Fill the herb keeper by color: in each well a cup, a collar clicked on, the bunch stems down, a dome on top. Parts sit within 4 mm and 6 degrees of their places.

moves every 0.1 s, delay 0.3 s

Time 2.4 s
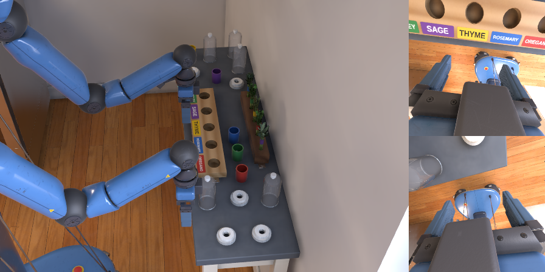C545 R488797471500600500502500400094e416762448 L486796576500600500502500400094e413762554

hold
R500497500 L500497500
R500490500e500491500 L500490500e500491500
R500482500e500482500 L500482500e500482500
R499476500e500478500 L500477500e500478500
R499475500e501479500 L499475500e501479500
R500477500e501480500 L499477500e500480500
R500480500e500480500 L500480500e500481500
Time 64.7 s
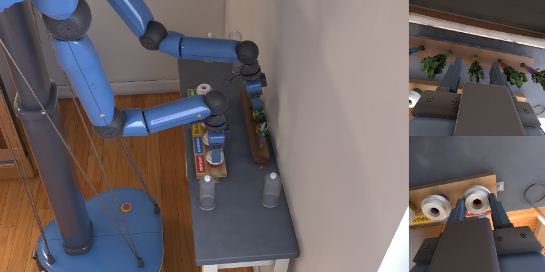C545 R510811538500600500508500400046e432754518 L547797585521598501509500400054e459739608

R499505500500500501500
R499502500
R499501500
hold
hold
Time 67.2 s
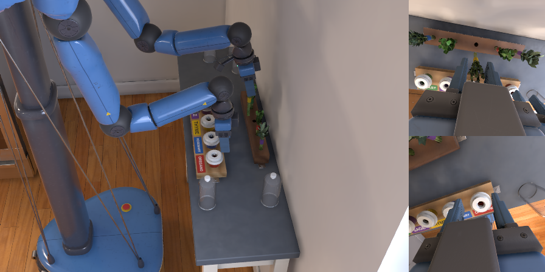C545 R521795538512599499489500401054e438753520 L536778584522598500505499400034e451744609

L454502496500504501500
L462503496500502501500
L472504497
L483504498500501500500
L493502499
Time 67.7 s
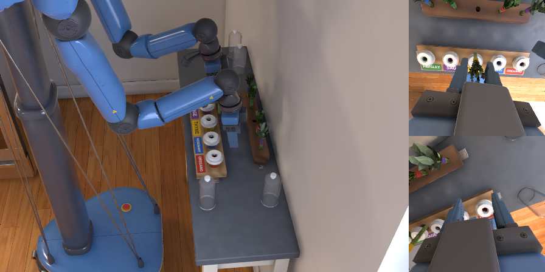C545 R526792538514599498484500401054e442752521 L511776582521598499497500400034e432752612

hold
hold
L500503500
R500499500 L499505499
L499505499
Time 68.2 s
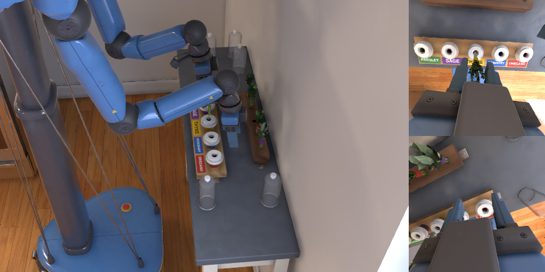C545 R526792538514599498485500401054e442752521 L506777582521598499496500400034e428753614

L499507500
L499512500
L500517500
L500522500
L500526500
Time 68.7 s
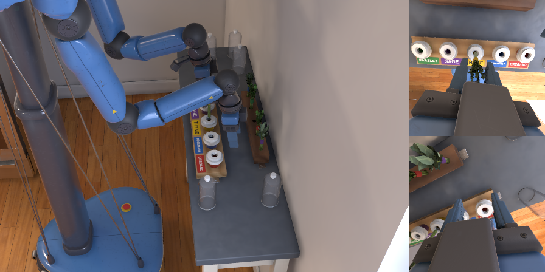C545 R526792538514599498485500401054e442752521 L506781581521598499496500400034e427753614

L500523500
L500517500
L499513500
L499510500500500500510
L500505500500500500505
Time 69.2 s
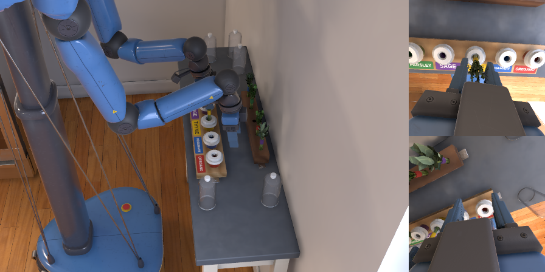C545 R526792538514599498485500401054e442752521 L506794581521598499496500400034e424754616

hold
hold
hold
hold
hold
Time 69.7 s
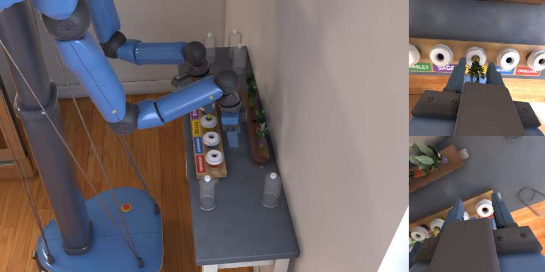C545 R526792538514599498485500401054e442752521 L506796581521598499496500400039e423754616

hold
hold
L500500500500500500515
L500500500
hold
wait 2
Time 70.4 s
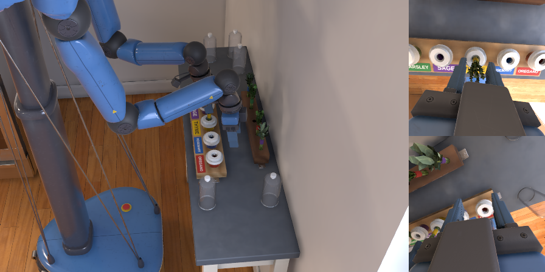C545 R526792538514599498485500401054e442752521 L506796581521598499496500400039e423754616

hold
L500498500
L500490500
R501499502 L500481500
R506496509500501499500 L500476500
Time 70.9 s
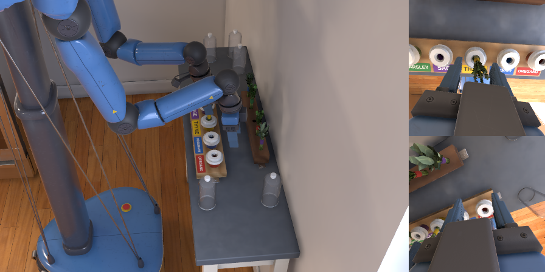C545 R526792538514599498485500401054e442752521 L506796581521598499496500400054e423754616

R512493517 L501474501
R519489525500500497500 L508475508500501500500
R524486532499500495500 L516477516500502500500
R527487536499500495500 L525482525500504501500
R528489537499500494500 L532487533500506500500
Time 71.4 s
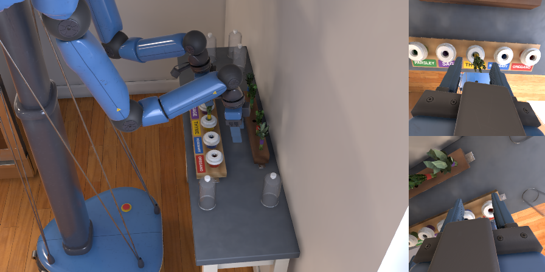C545 R531789545517599497484500401054e447750524 L507783583521598499496500400054e427753615

R526493533499500495500 L536494537500508500500
R522496529500500496500 L536501538500509500500
R517499522500500497500 L536506537500509500500
R512501516 L535509536501508499500
R506501508 L533510534501507499500
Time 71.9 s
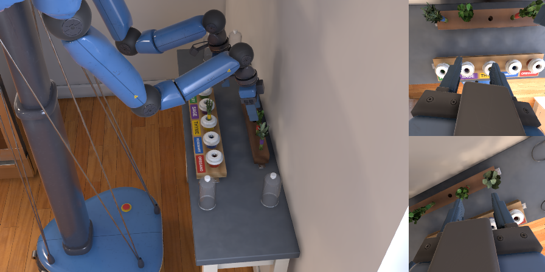C545 R546784563526596495484500401054e459744534 L525778600520598496483499401054e440750617

L529509530500505500500
L522507523500503500500
L516506516
L508503508
hold
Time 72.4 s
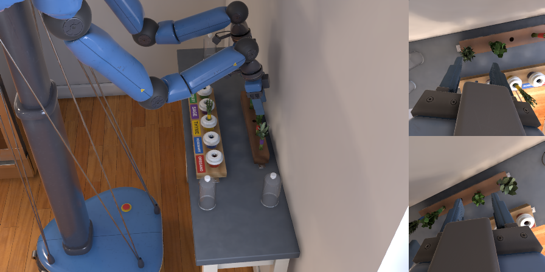C545 R549784568527596495484500401054e462742536 L542783618519598494472499404054e453745622

hold
L499500499
hold
hold
L499500499
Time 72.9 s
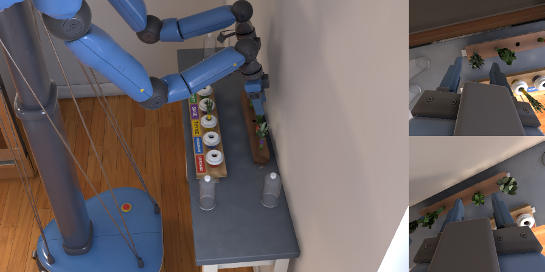C545 R549784568527596495484500401054e462742536 L544784620520598494472500404054e454744623

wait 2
L500500500
hold
R500504500
R500513500
R500520499
R500522499
R500521500
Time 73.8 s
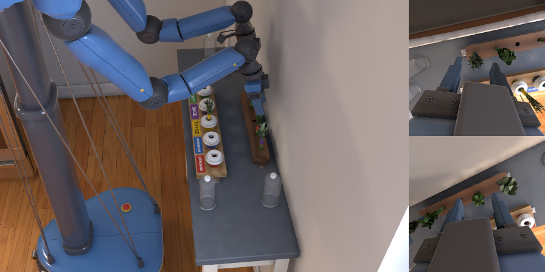C545 R549786568527596495484500401054e462742536 L544784620520598494472500404054e454744623

R499517500
R499511500
hold
hold
R500499500500500500477
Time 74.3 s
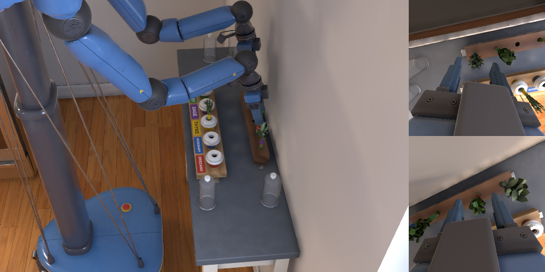C545 R549797568527596495484500401054e461743536 L544784620520598494472500404054e454744623

hold
hold
hold
hold
hold
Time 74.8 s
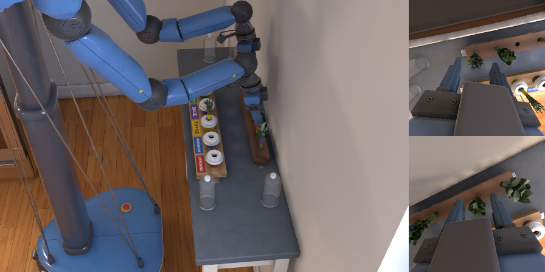C545 R549797568527596495484500401036e461742536 L544784620520598494472500404054e454744623

R500498500
R500491500
R500483500
R499477500
R498474499
R493475494500499500500
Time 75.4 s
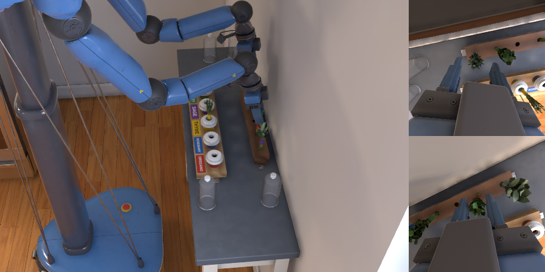C545 R549794568527596495484500401035e461742536 L544784620520598494472500404054e454744623

R485477488500498500500
R475479481500496500500
R468481475500494500500
R463486471500492500500
R462492470499491500500
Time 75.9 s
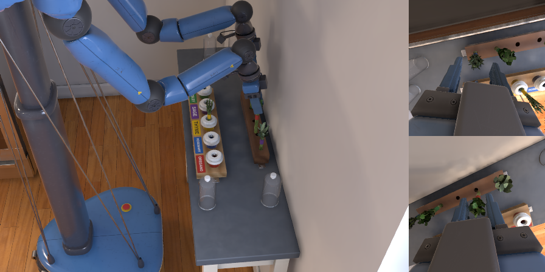C545 R544781564528596496486500401035e456746532 L544784620520598494472500404054e454744623

R461497470499491501500
R462500471500491501500
R465502473500493500500
R469503476499495500500
R476503482
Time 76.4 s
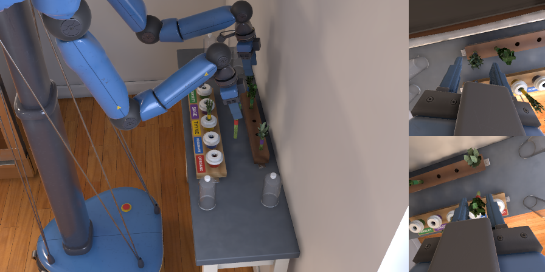C545 R524776548528596501502500400035e437753522 L544784620520598494472500404054e454744623

R484503488500499501500
R492502494
R498501498500500500500
hold
hold
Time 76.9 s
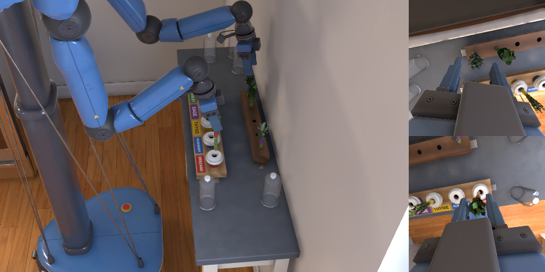C545 R510777538527596503509500400035e425755517 L544784620520598494472500404054e454744623

R501502500 L500508500
R501504500 L500517500
R500505500 L500522500
R500507500 L500522500
R500511500 L500519500
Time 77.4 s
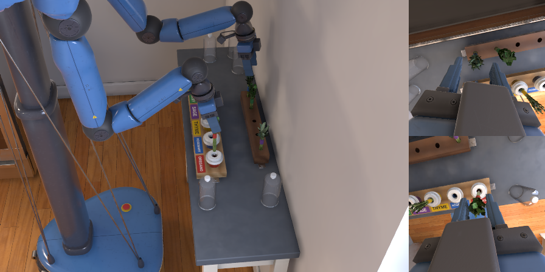C545 R511778538528596503509500400035e425755517 L544787620520598494472500404054e454744623

R500517500 L500514500
R500523500 L499507500
R500526500
R499522500 L500499500
R499517500
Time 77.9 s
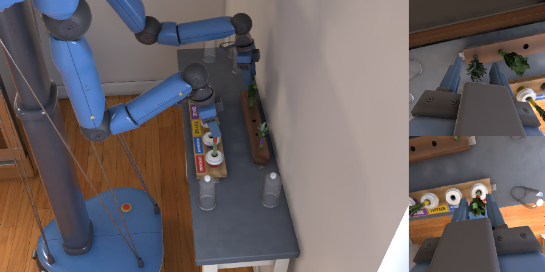C545 R511785538527596502509500400035e422755516 L544797620520598494472500404054e452745623

R500513500
R500510500500500500510
R500505500500500500505
hold
hold
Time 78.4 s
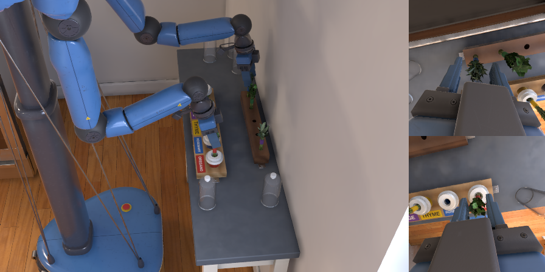C545 R511795538528596503509500400035e419755515 L544797620520598494472500404054e452745623

hold
hold
hold
hold
hold
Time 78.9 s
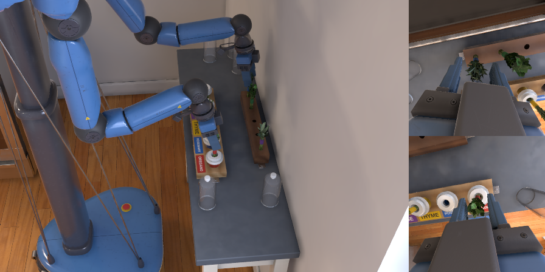C545 R511796538527596502509500400040e419755515 L544797620520598494472500404054e453745623

hold
hold
L500499501
hold
hold
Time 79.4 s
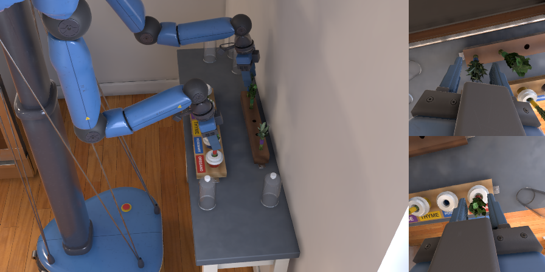C545 R511796538528596503509500400040e419755515 L544797620520598494472500404054e453745623

hold
hold
R499500500500500500514 L500500500500500500477
hold
hold
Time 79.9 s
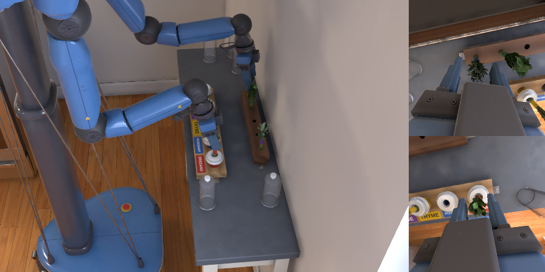C545 R511796538528596503509500400040e419755515 L544797620520598494472500404054e453745623

hold
hold
hold
R500494500 L500495500
R500484500 L500486500
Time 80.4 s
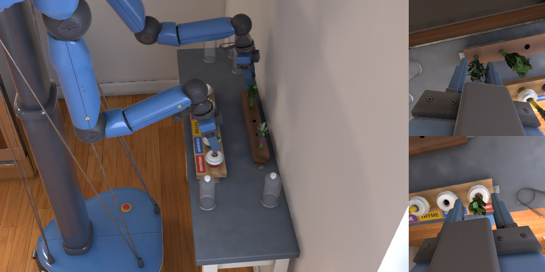C545 R511796538528596503509500400054e419755515 L544797620520598494472500404035e453745623

R500477500 L500479500
R500475500 L500475500
R504476497 L497476495
R512477493 L493479488500499500500
R523484488500500500500 L487482479500498500500
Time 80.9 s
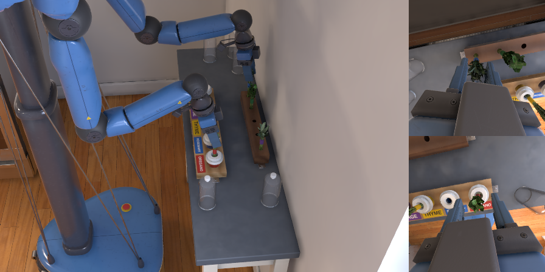C545 R511789538528596503509500400054e421755516 L544790620520598494472500404035e453744623

R535493481500500499500 L482482469500496500500
R540501478 L479484463500494500500
R539506479500500499500 L477486460500493501500
R532507483 L476489459500491501500
R523506488 L475493458500490500500
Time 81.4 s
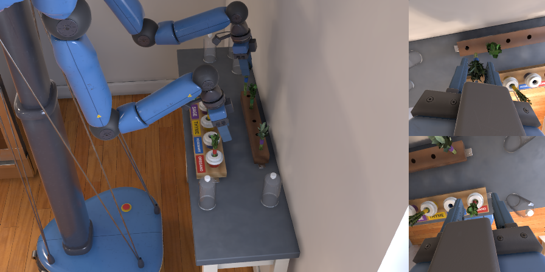C545 R523781531528596503509500400054e435754518 L537779609521598495476500403035e449746618

R514504493500500499500 L474497459500490500500
R505502497 L474500459499490500500
L475501458499490500500
L475502458500491500500
L476502460500493501500
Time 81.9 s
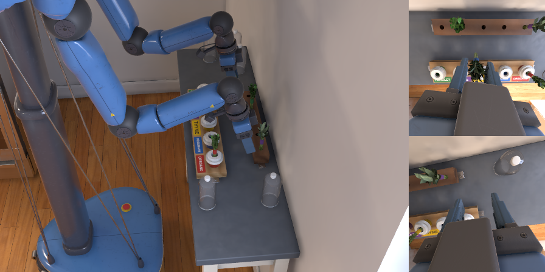C545 R537784524529596503509500400054e444752517 L524775586521598499494500400035e441749610

L479502464499495501500
L483502471499497500500
L488503479
L492503487
hold
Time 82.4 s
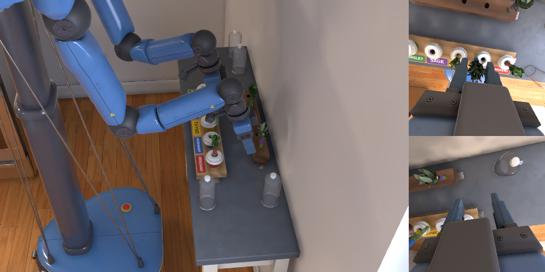C545 R536784524529596503509500400054e443752517 L511776564521598502508500400035e437749604

hold
hold
hold
L500502500
L500504501
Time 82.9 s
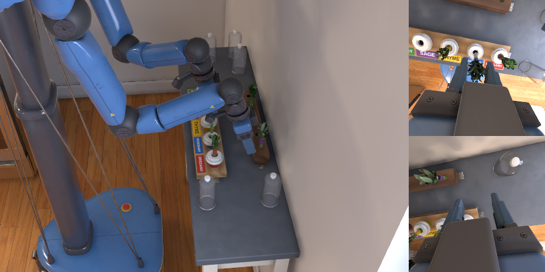C545 R536784524529596503509500400054e443752517 L508777560521598502509500400035e436749603

L500505501
L500506501
L500511501
L500517500
L500523500
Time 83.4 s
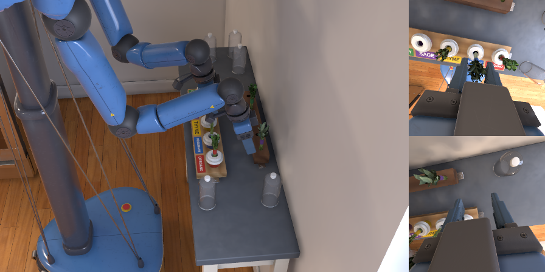C545 R536784524529596503509500400054e443752517 L508779560521598502509500400035e436750604

L499526500
L500523500
L500517500
L499513500
L499510500500500500510
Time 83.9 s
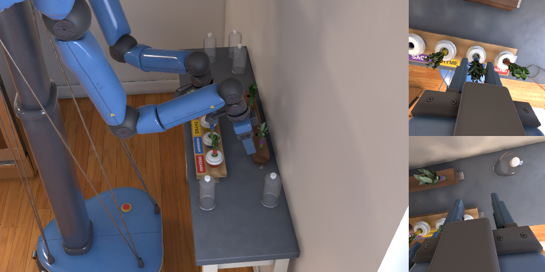C545 R536784524529596503509500400054e443752517 L508792560521598502509500400035e433751605

L500505500500500500505
hold
hold
hold
hold
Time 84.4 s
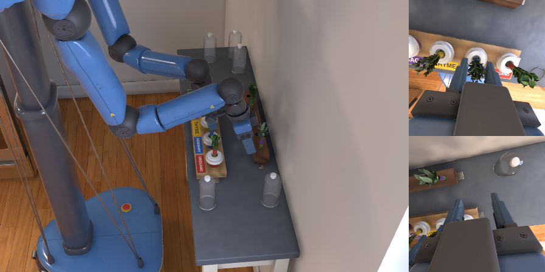C545 R536784524529596503509500400054e443752517 L508796560521598502509500400035e432751606

hold
hold
hold
L500500500500500500514
hold
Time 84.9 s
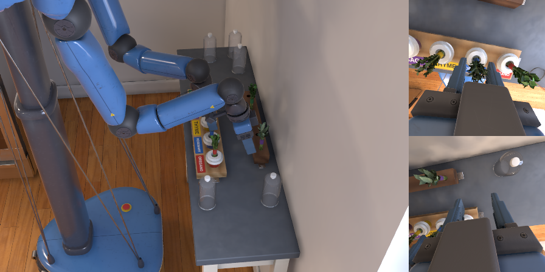C545 R536784524529596503509500400054e443752517 L508796560521598502509500400040e432751606

hold
hold
hold
L499499500
L499494500
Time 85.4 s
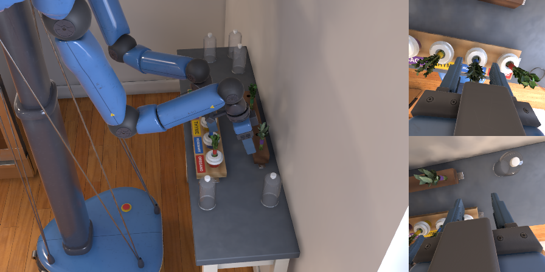C545 R536784524529596503509500400054e443752517 L508796560521598502509500400054e432751606

L500486500
L501478500
L500474500
R503499506 L503474505
R508498516 L511476513
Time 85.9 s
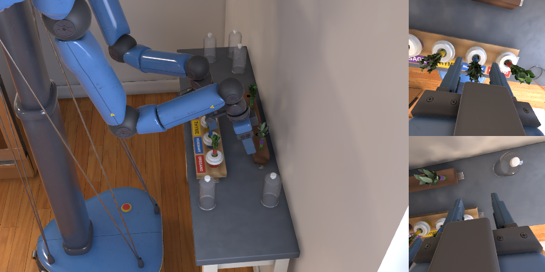C545 R536784524529596503509500400054e443752517 L508790560521598502509500400054e433751605

R514498527500500502500 L520479523500500499500
R518499536499500505500 L529484533
R520499540499500505500 L535491539500500498500
R520500539500500504500 L537498541501500497500
R516501532500500503500 L536504541501500497500
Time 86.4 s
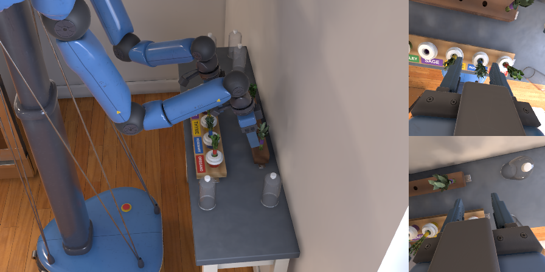C545 R542783535526597502509500400054e451749521 L516778570522598502509500400054e439749606

R511501523500500502500 L534508540501500497500
R506501513 L532510538
R503500505 L531510536500500498500
L527508530500500498500
L519507522
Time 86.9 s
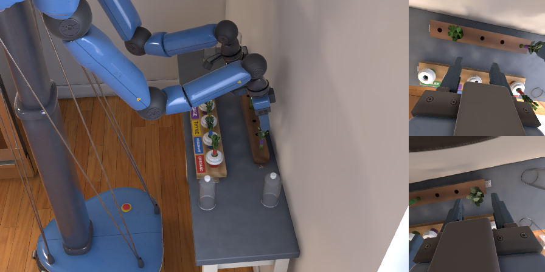C545 R550784550521598502509500400054e463743528 L536781592526597502509500400054e448746612

L511505514
L504502505
L501500500
hold
R499500500
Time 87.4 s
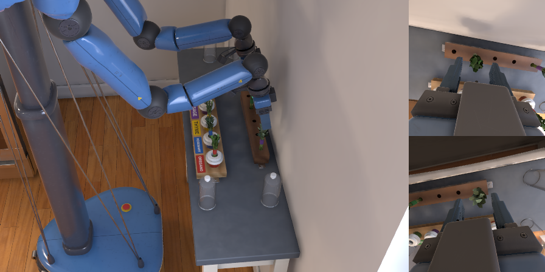C545 R550784551521598502509500400054e463743528 L546784603527596502509500400054e453744615

hold
L500501500
L500508500
L499517500
L499521500
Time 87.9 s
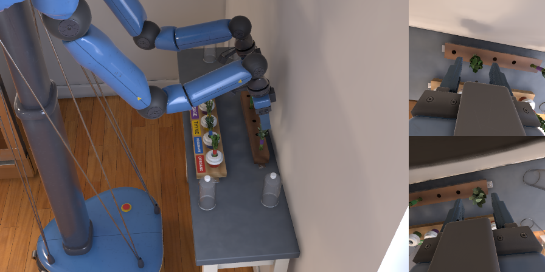C545 R550784551521598502509500400054e463743528 L546784603527596502509500400054e453744615

L499522500
L500519500
L500514500
L500507500
hold
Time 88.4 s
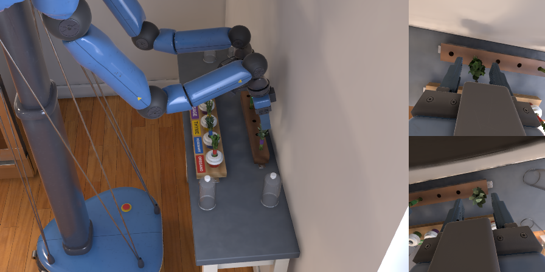C545 R550784551521598502509500400054e463743528 L546795603527596502509500400054e451745615

L499500500
L499500500500500500478
hold
hold
hold
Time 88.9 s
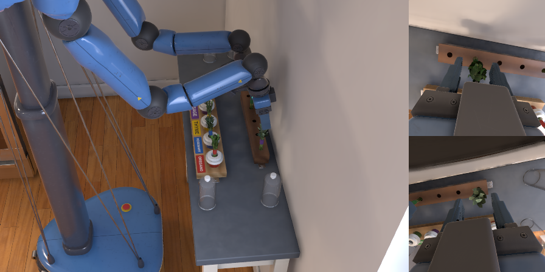C545 R550784551521598502509500400054e463743528 L546797603527596502509500400054e451745615

hold
L500499500
L500498500
L500491500
L500483500500500500496
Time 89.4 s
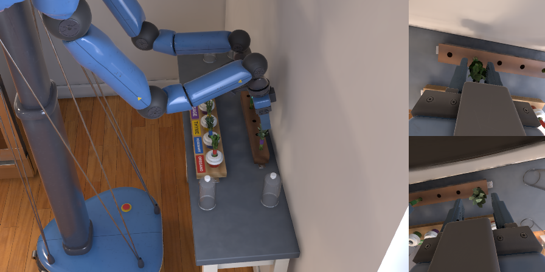C545 R550784551521598502509500400054e463743528 L546797603527596502509500400035e451745615

L500477500
L498474501
L492474504
L483477508
L472479514
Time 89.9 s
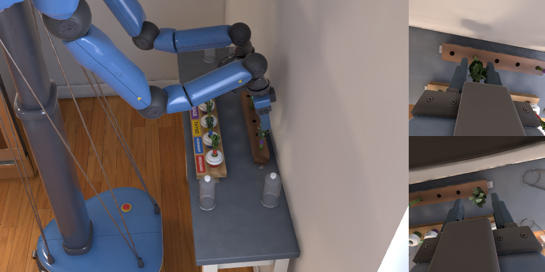C545 R550784551521598502509500400054e463743528 L546788603527596502509500400035e452745615

L464481519
L459486522
L457492523
L456497522
L457501522
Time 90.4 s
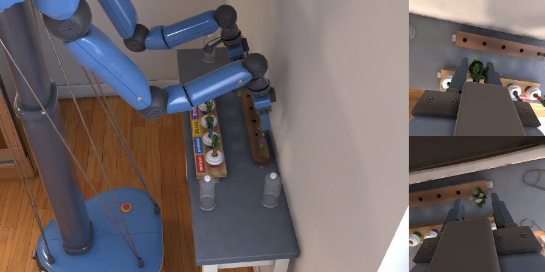C545 R550784551521598502509500400054e463743528 L530776611528596502509500400035e440750619

L461502520
L466502518
L474503514
L482504509
L491502504
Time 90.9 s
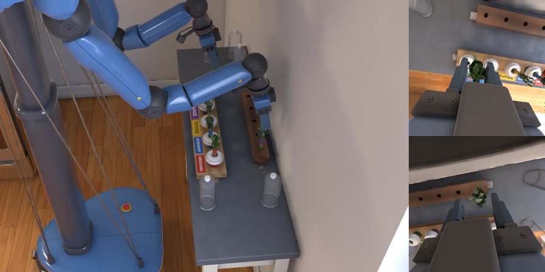C545 R550784551521598502509500400054e463743528 L507776623528596502509500400035e419755622

hold
hold
hold
L500500500
R500504499 L500501500
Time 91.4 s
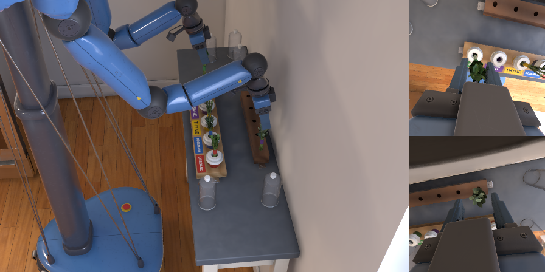C545 R550784551521598502509500400054e463743528 L502777625527596502509500400035e415755623

R500512499 L499503501
R500520499 L499505500
R500523499 L500506500
R500521500 L500509500
R500517500 L500514500
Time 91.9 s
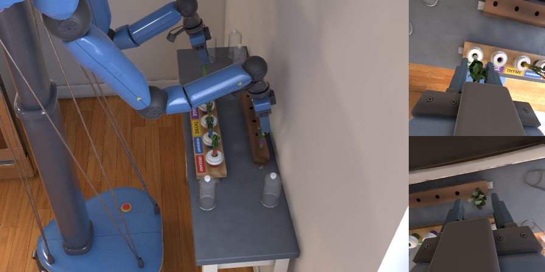C545 R550789550521598502509500400054e462744528 L502778625527596502509500400035e414755623

R500511500 L500520500
L499525500
L499525500
L500520500
L500514500
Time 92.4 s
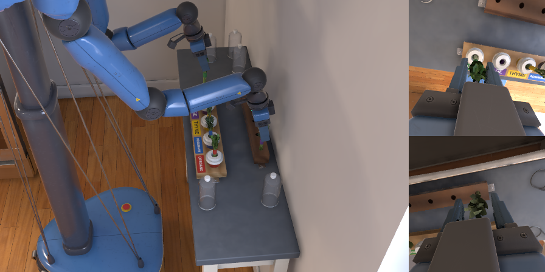C545 R551797550521598502509500400054e461744527 L502788625527596502509500400035e410755623

L500511500
L500507500500500499510
L499503500500500500505
hold
L500500500500500500500
